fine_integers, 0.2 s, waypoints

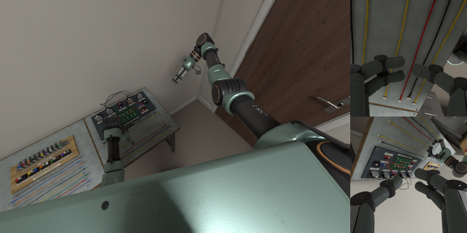R 640 -139 330, -18 69 -70, -81 30 50, 18, tips 0 -18 146, 12 17 147, -12 17 147. L 434 219 79, 0 0 -100, -79 -61 0, 10, tips 0 14 129, 12 -13 131, -12 -13 131. Base. Camera 119 -18 812, 50 -11 -86, -22 -98 0
63986,-13863,32954,-13536,23650,10986,1818,0,-1830,14561,1152,1682,14650,-1151,1714,14650,43405,21860,7855,-28184,13804,30,1013,0,1414,12927,1152,-1341,13096,-1152,-1276,13069,0,0,0

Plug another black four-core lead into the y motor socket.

64072,-13692,32910,-13549,23684,10965,1854,0,-1883,14568,1152,1683,14722,-1152,1715,14713,43503,21979,7789,-28210,13815,9,1039,0,1437,12941,1152,-1368,13111,-1152,-1304,13085,-1884,-882,-961
